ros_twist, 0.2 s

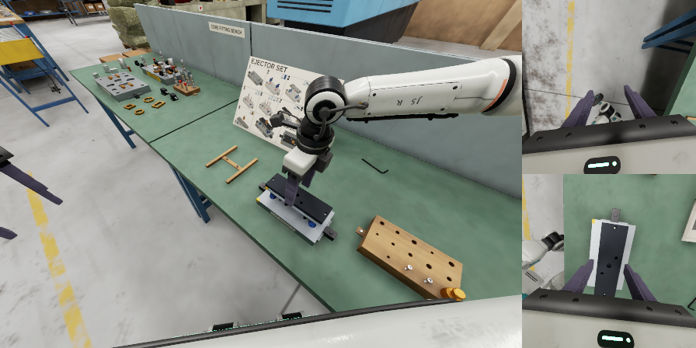R 415 -145 101, 1 0 -100, 66 -75 0, 72. L 376 441 171, 0 0 -100, 87 -50 0, 72. Base. Head -7 49. Camera 148 -9 496, 65 -8 -75, -12 -99 0

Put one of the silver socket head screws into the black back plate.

right_twist: {linear: {x: 0.002, y: 0.000, z: 0.163}, angular: {x: 0.00, y: 0.00, z: 0.00}}
right_gripper: {position: 0.072}
left_twist: {linear: {x: 0.000, y: 0.000, z: 0.000}, angular: {x: 0.00, y: 0.00, z: 0.00}}
left_gripper: {position: 0.072}
cmd_vel: {linear: {x: 0.000, y: 0.000}, angular: {z: 0.00}}
head: {pan: 0.00, tilt: 0.00}
